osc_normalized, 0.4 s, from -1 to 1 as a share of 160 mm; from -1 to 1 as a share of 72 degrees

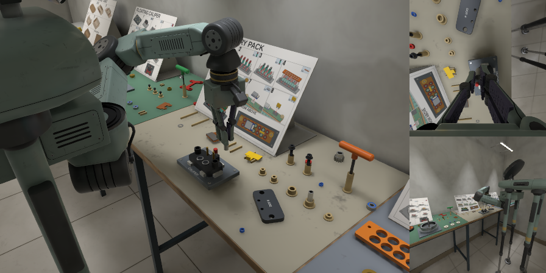R 534 -22 140, 1 -1 -100, -98 18 -1, 9. Base. Camera 87 -585 572, 48 71 -52, 81 -59 -5

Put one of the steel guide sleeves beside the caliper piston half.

[-0.088, 0.148, -0.197, 0.000, 0.000, 0.000, 0.90, 0.000, 0.000, 0.000]
